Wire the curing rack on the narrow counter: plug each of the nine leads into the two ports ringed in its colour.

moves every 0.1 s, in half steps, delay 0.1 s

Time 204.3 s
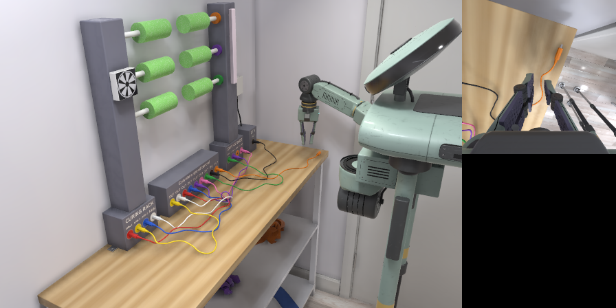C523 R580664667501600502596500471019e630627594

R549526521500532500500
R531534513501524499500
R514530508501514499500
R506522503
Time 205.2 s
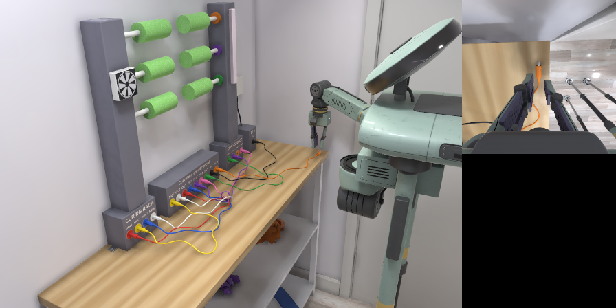C523 R592672672501600501585500447019e633630594

hold
R500516500
R500534500
R500544500
R499540501e506514500
R500530500
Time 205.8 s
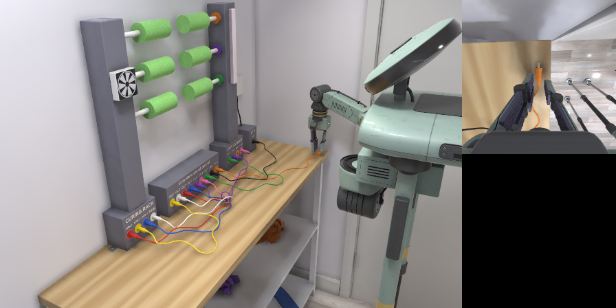C523 R592677673501600501585500447019e634633594

R500520500
R500510500
R500506500
hold
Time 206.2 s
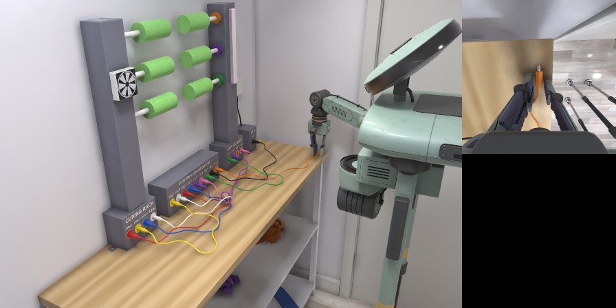C523 R592682673501600502585500447019e635635594

hold
R500500500500500500481
hold
hold
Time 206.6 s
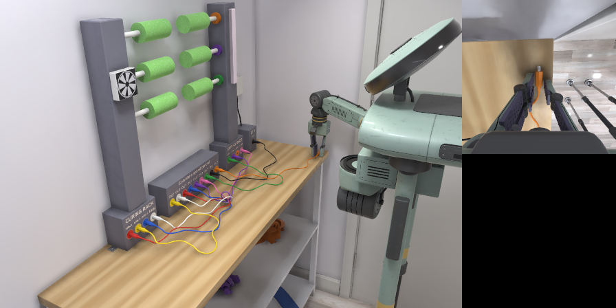C523 R592682673501600502585500447017e635635594

hold
hold
hold
hold
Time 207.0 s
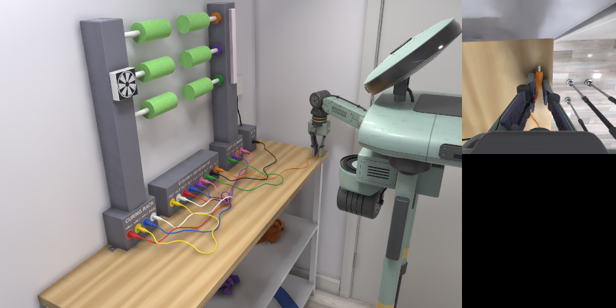C523 R592682673501600501585500447011e635635594

hold
R500478500
R500452500500498500500
R499422499499496501500
R496414499499490501500e480456498
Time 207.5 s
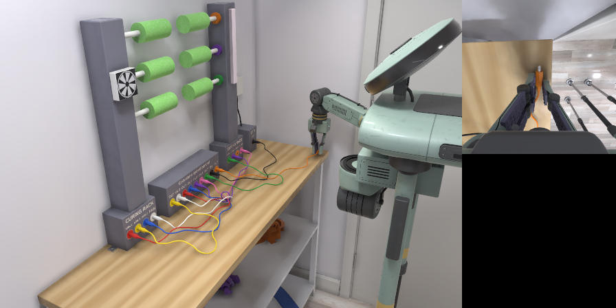C523 R592678673501600501585500448011e634633594

R487430493499480504500
R476456488499470507500
R461482483499464510500
R451494481497462509500
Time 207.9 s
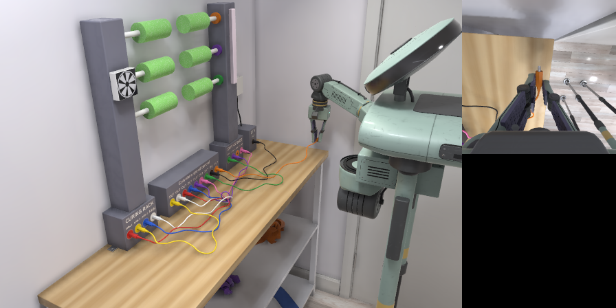C523 R590664671498600501591502459011e631627594

R444500477497462509500
R441502477496462510500
R442502480497462511500e487506507
R439500480497462511500
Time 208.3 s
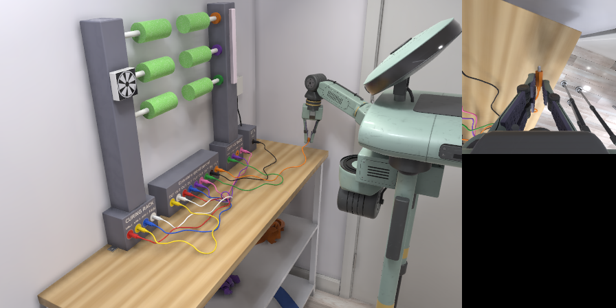C523 R579663667492600498598508484011e630629595

R439500480497464509500
R442502480497464509500
R437502482499462510500
R437500482499462510500e471504513
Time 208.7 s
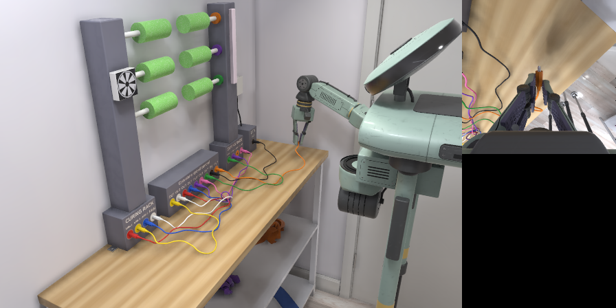C523 R567664663486599493598514510011e626631597

R434500482497462509500e466488509
R436500483497464509500e468488508
R435500485499464510500e464496512
R436500483499464510500
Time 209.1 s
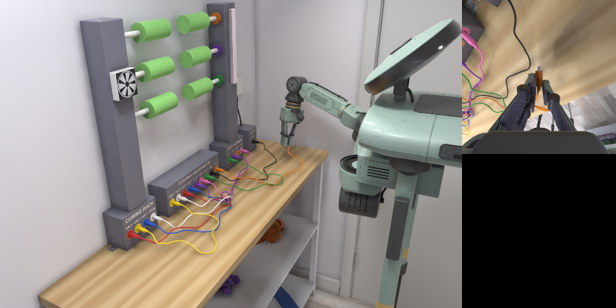C523 R553664659483598487591521536011e619630600

R435500485497464509500
R430500483497462509500
R429500485499462510500
R433502486499464510500
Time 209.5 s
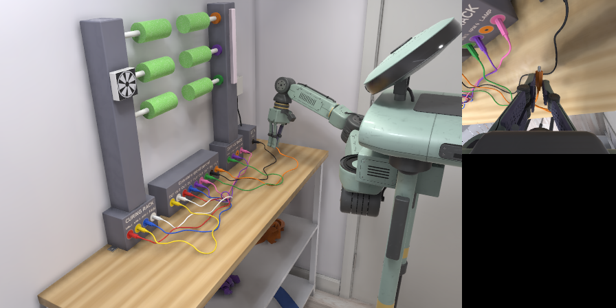C523 R540664656480596481577527558011e609631603

R435500487499464510500
R433502489497464509500
R436508492497468509500e432500504
R442520497499472507500
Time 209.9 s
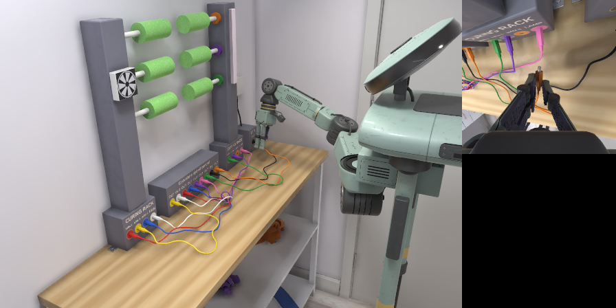C523 R526664653480594474557533575011e596633605

R449530501500482506500
R455536504
R469530504501498501500
R480518503
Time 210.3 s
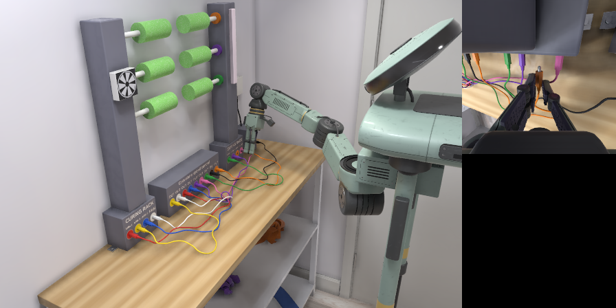C523 R515669653480593470545536582011e585635605

R493508502
R497502500
hold
hold
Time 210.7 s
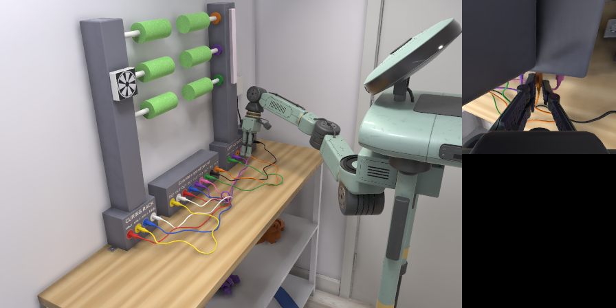C523 R513672653480594471545535582011e583636605

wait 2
R496502502
R492502506
R489502506500498500500
R492500506
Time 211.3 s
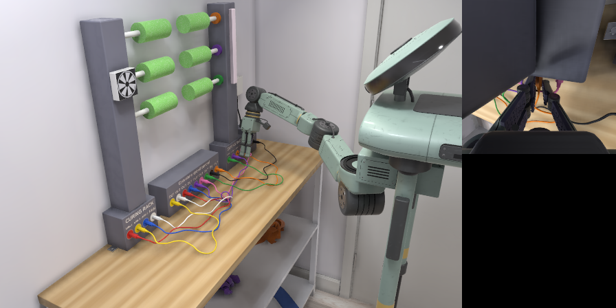C523 R512672654480593471545535582011e581636605

R492500506
R492500506
R490500504501502501500
R490502504
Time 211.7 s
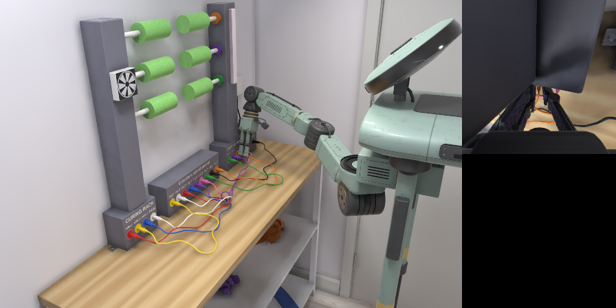C523 R510672655480593470544535583011e577636605

R489502506
R487502507
R486502509503502503500
R487502507
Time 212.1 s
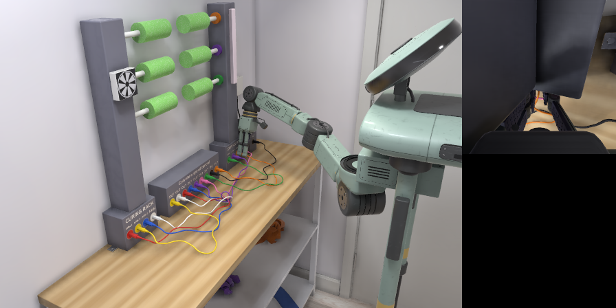C523 R509672655480593471544535582011e575636604

R486502509
R485502507502502504500
R487502507
R493502504503502503500
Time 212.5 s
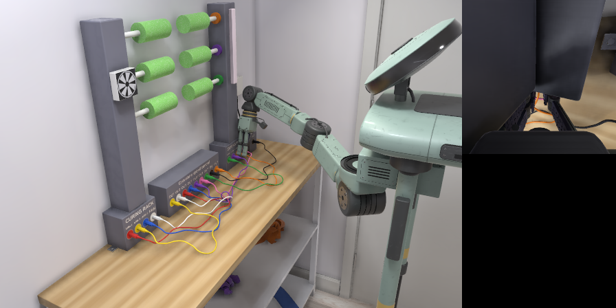C523 R509672656480593470544536582011e574636604

R497502503501500501500
R500502500500500500500
R501502499
hold
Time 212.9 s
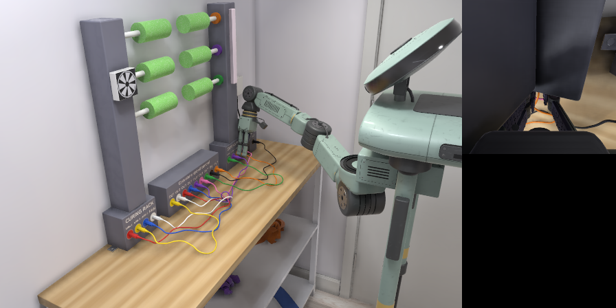C523 R509672656480593470544536582011e574636604

R501502499
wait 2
R501502499500500497510
R501502499500500497508
hold
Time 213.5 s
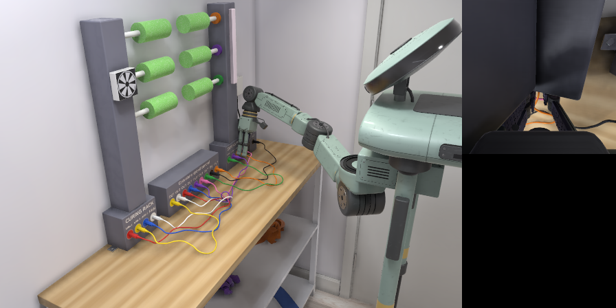C523 R509672656480593471544535582011e575636604

hold
hold
hold
hold
